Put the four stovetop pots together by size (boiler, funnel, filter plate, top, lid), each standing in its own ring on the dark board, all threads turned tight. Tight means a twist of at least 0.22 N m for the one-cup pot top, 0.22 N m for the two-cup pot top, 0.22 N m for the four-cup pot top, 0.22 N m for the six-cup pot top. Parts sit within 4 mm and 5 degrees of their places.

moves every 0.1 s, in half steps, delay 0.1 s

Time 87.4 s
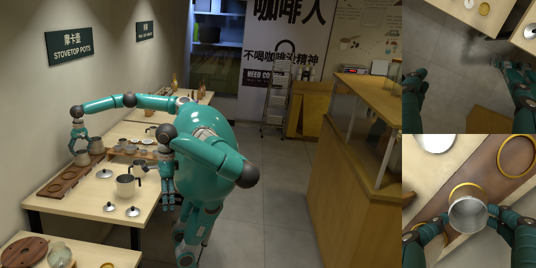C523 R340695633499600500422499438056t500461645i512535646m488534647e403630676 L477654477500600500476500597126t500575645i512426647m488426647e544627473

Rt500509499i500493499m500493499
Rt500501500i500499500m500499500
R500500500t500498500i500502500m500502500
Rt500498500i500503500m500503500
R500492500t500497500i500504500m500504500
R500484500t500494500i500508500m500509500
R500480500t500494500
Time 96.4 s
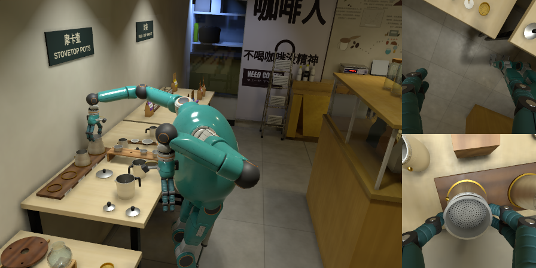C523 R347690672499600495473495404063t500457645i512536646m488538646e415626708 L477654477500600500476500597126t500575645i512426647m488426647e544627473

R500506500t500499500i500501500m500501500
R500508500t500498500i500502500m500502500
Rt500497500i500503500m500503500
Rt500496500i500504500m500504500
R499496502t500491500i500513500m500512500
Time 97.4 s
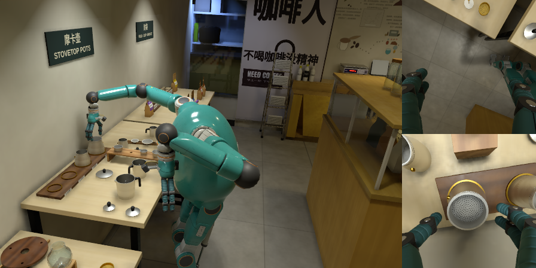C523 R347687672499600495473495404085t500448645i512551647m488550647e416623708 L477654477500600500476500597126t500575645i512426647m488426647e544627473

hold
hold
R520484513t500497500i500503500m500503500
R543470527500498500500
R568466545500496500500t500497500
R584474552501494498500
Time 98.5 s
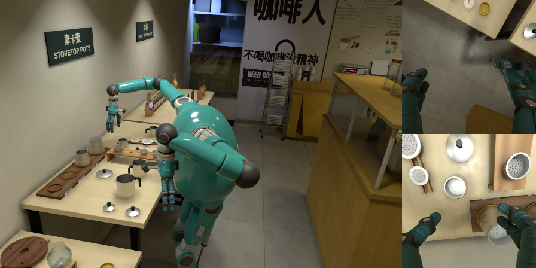C523 R378680692499600496480496402090t500446645i512553647m488553647e446614733 L477654477500600500476500597126t500575645i512426647m488426647e544627473

R587538555501492498500
R585546555501492498500
R584550552501492498500
R581554550500492500500
R579556550502494501500
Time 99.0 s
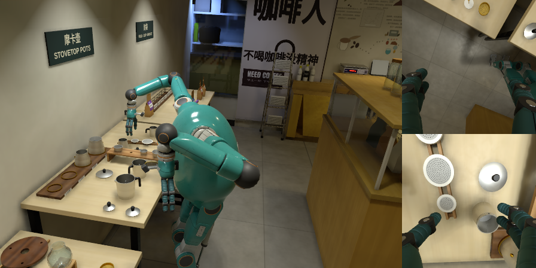C523 R401692707500600497488497401090t500446645i512553647m488553647e468609739 L477654477500600500476500597126t500575645i512426647m488426647e544627473

R575558548503494499500e557488505
R569554543
R548540530500498500500
R530522517
R512510507
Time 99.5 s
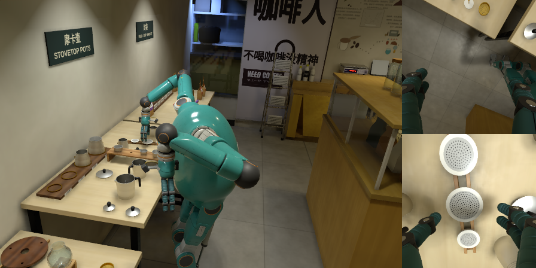C523 R418705718500600498492498400090t500446645i512553647m488553647e478606740 L477654477500600500476500597126t500575645i512426647m488426647e544627473

hold
hold
hold
R496508500t500507500i500495500m500495500
R493516501
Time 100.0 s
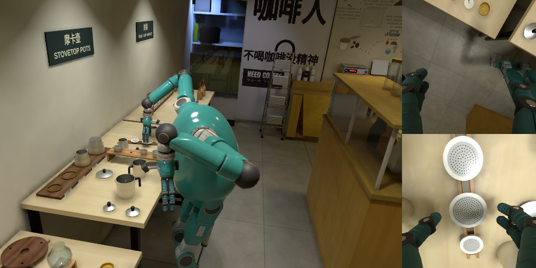C523 R419707718500600498492498400089t500447645i512553647m488553647e478606740 L477654477500600500476500597126t500575645i512426647m488426647e544627473

R495522502
R497526501t500502500i500495500m500495500
R499522502i500495500m500495500
R500516500i500495500m500495500
R500508500t500502500i500495500m500495500
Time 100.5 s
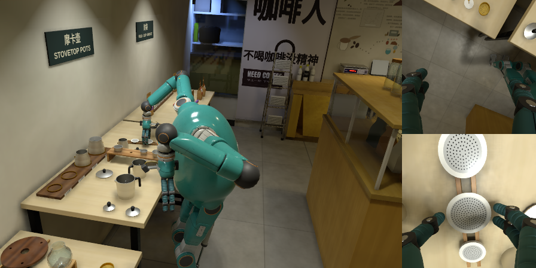C523 R418712718500600498492498400076t500452645i512545647m488545647e474608740 L477654477500600500476500597126t500575645i512426647m488426647e544627473

Rt500503500i500495500m500495500
Rt500504500i500495500m500495500
Rt500504500i500495500m500495500
Rt500500501i500499500m500499500
Rt500504500i500497500m500497500
R498498499t500508500i500495500m500495500
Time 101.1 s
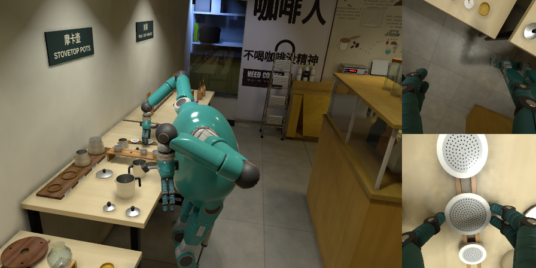C523 R418713718500600498492498400071t500453646i512541647m488541647e474608740 L477654477500600500476500597126t500575645i512426647m488426647e544627473

R496484498t500510499i500494499m500494499
R492468494
R473450482t500510499i500492499m500492499
R450440470
R434434461
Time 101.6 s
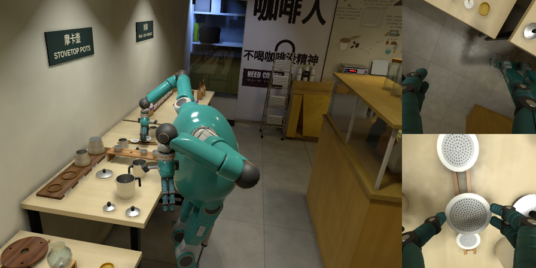C523 R412703715500600498492498400068t500455645i512541646m488541646e473607740 L477654477500600500476500597126t500575645i512426647m488426647e544627473

R427434457
R423436456
R422440453
R419448450
R413458449500502500500
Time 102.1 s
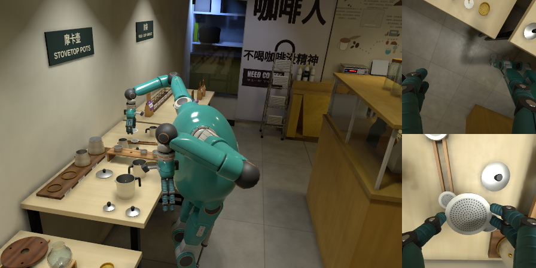C523 R392686702500600498492498400068t500455645i512541646m488541646e457612737 L477654477500600500476500597126t500575645i512426647m488426647e544627473

R409470448
R408478445e408514456
R408486445
R407492444
R407506442
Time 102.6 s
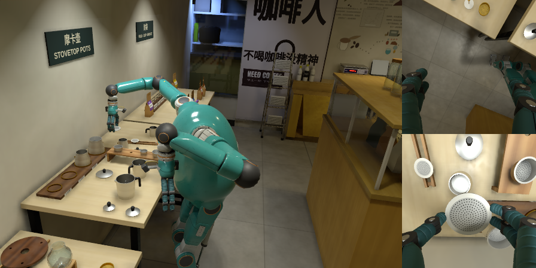C523 R367680687501600498491498400068t500455645i512541646m488541646e433617725 L477654477500600500476500597126t500575645i512426647m488426647e544627473

R407506444
R412508447
R420510452499502502500
R444510467
R469506482e477502468
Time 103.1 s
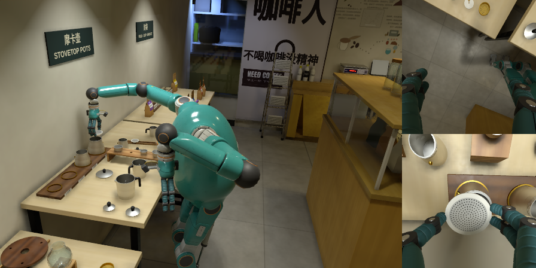C523 R346682674501600497490497401068t500455645i512541646m488541646e414623706 L477654477500600500476500597126t500575645i512426647m488426647e544627473

R487502494
hold
hold
R500500500
hold
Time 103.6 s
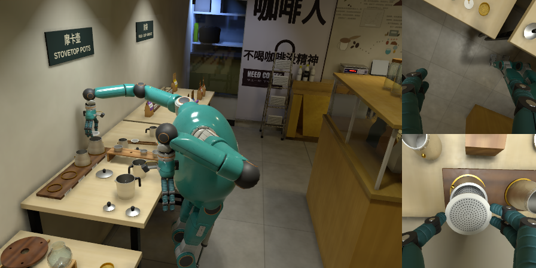C523 R344683673500600497490497401068t500455645i512541646m488541646e413623704 L477654477500600500476500597126t500575645i512426647m488426647e544628473

hold
R511518496503500499500
R520536494
R517538496
R506526501
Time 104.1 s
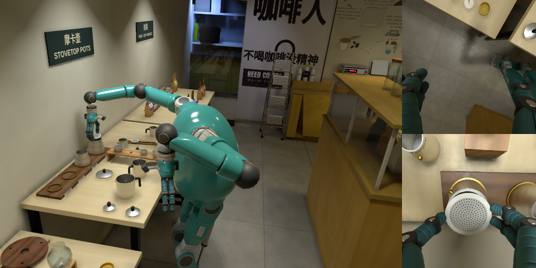C523 R347688672501600499490499401068t500455645i512541646m488541646e414625706 L477654477500600500476500597126t500575645i512426647m488426647e544627473

R500512500
hold
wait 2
Rt500505500i500496500m500496500
R500500500502498501500t500499500i500499500m500499500
Rt500498500i500502500m500502500
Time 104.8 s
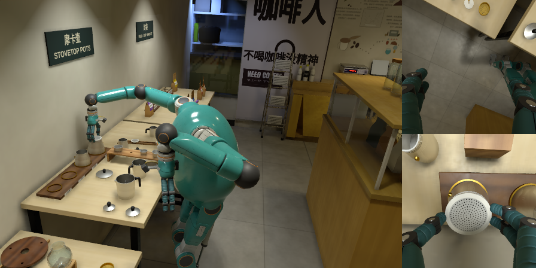C523 R347690672500600499490499400069t500455645i512541647m488541647e414625706 L477654477500600500476500597126t500575645i512426647m488426647e544627473

Rt500497500i500503500m500503500
R500494500t500497500i500504500m500504500
R500488500t500494500i500508500m500508500
R500484500t500497500
R500486500
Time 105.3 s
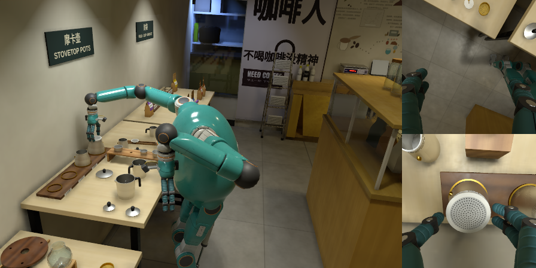C523 R347688672500600499491499400082t500449645i512548647m488548647e414625706 L477654477500600500476500597126t500575645i512426647m488426647e544627473

hold
R500496500
hold
hold
R513488480t500497500i500503500m500503500
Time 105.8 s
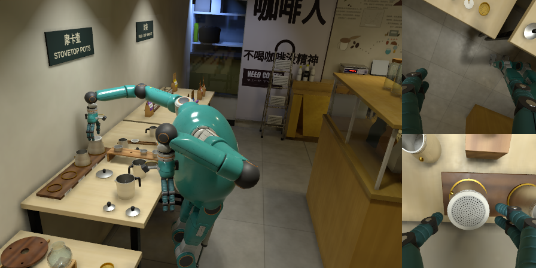C523 R347687672500600499491499400084t500449645i512550647m488550647e414624706 L477654477500600500476500597126t500575645i512426647m488426647e544627473

R529476454t500489500i500512500m500511500
R546472430500496500500t500488500i500512500m500512500e503478499
R556478415500494500500e501478494
R561482409500492500500e497484488
R560486408499492497500t500498500e491488481
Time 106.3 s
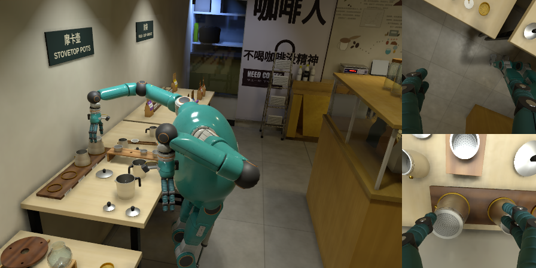C523 R359681654500600500494500400107t500437646i512561647m488561647e415619705 L477654477500600500476500597126t500575645i512426647m488426647e544627473

R560488408499490497500t500499500
R562490407498490499500
R560486406500490500500
R562492407500490500500
R560496406498490499500t500501500e479490447
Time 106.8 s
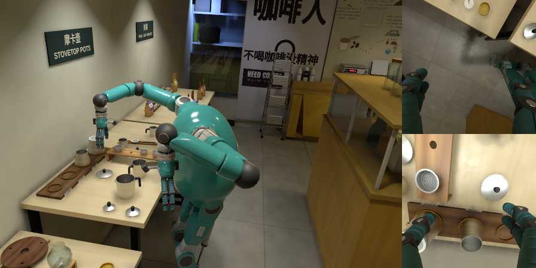C523 R376678629500600500504500400108t500436646i512562647m488562647e410618696 L477654477500600500476500597126t500575645i512426647m488426647e544627473

R560498406498490499500
R560500406500490500500
R562504407500490500500
R560506406498490499500
R560510408498490499500e487500420
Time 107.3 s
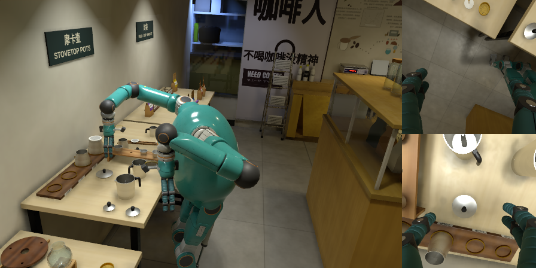C523 R393678603500600500513500401107t500437646i512562647m488562647e405617678 L477654477500600500476500597126t500575645i512426647m488426647e544627473

R561514409500490500500e489500415
R561514409500490500500e493504410
R560518408501490498500e499510408
R558514407498492499500e506506407
R558522412498494499500
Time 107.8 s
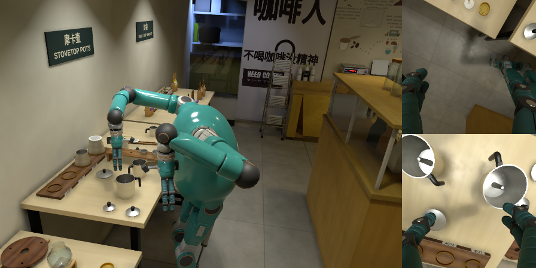C523 R409682579501600500522500402107t500437646i512562647m488562647e404618654 L477654477500600500476500597126t500575645i512426647m488426647e544627473

R553526423500496500500
R534522447
R516518472
R506512492
hold
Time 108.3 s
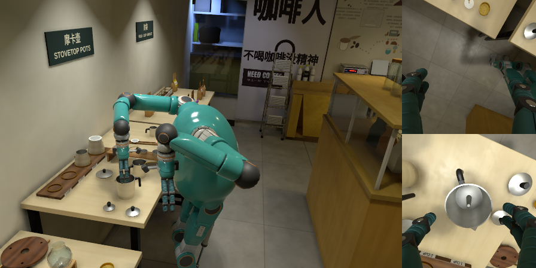C523 R418688566501600501523500403107t500437646i512562647m488562647e406621640 L477654477500600500476500597126t500575645i512426647m488426647e544627473

R500500500
hold
R500502500t500504500i500496500m500496500
R502510501t500505500i500495500m500495500
R503520503499502502500i500495500m500495500
R503532503t500503500i500495500m500495500
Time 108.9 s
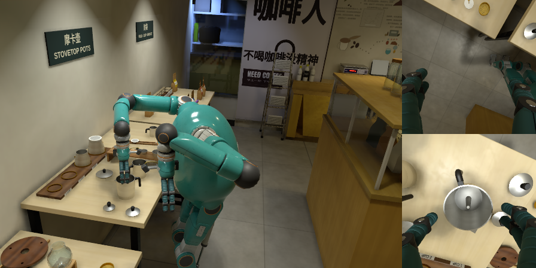C523 R418690567500600500523500403099t500441645i512558647m488558647e406622640 L477654477500600500476500597126t500575645i512426647m488426647e544627473

R501536503500502500500t500502500i500495500m500495500
R502532501t500502500i500495500m500495500
R501522498t500503500i500495500m500495500
R500512500t500503500i500495500m500495500
Rt500504500i500495500m500495500
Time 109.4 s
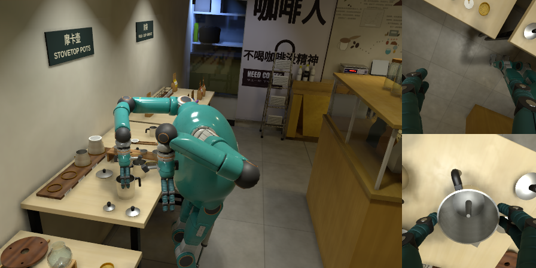C523 R418697567500600500522500402089t500445645i512551646m488551646e405627640 L477654477500600500476500597126t500575645i512426647m488426647e544627473

Rt500504500i500495500m500495500
Rt500502500i500499500m500499500
Rt500508500i500493500m500493500
Rt500518500i500485500m500486500
Rt500527498i500479499m500479499
hold
R500496500t500528497i500478498m500478498
R499484502
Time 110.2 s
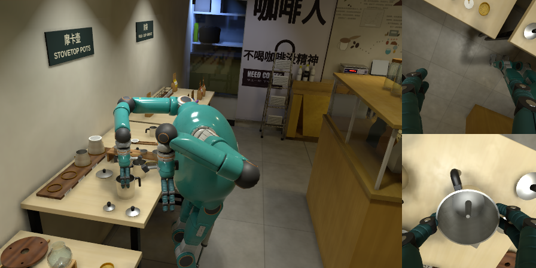C523 R418697567500600500522500402083t500448645i512548647m488548647e405627640 L477654477500600500476500597126t500575645i512426647m488426647e544627473

R495470507
R481454529500496500500e494468534
R464444552500492500500e490462559
R453442569500482500500e491466577
R449446576500470500500e495474583
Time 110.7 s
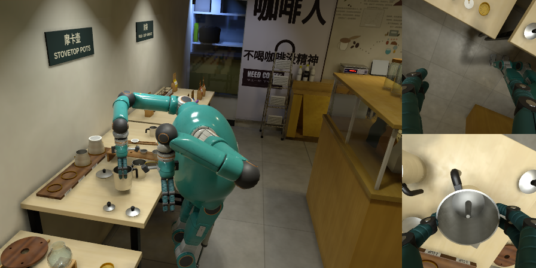C523 R411685577500600500529500404083t500448645i512548647m488548647e404619652 L477654477500600500476500597126t500575645i512426647m488426647e544628473

R447446577500464500500e499478582
R447450577501460498500e501482579
R447452577501458498500e504484576
R445454581500458500500e509486574
R444456583500458500500e512488573
